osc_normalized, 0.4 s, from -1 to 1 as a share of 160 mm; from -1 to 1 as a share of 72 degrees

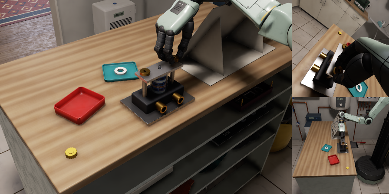R 603 -25 151, 0 0 -100, 30 95 0, 21, tips 19 35 149, 30 75 149, 8 76 150, -13 52 68. Camera 208 685 628, 45 -64 -62, -81 -58 2

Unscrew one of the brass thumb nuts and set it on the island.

[0.002, -0.003, -0.002, -0.005, -0.001, -0.221, 0.58, -0.002, -0.031, 0.003, 0.001, 0.020, 0.002, -0.001, 0.025, 0.001, 0.000, 0.000, 0.000]
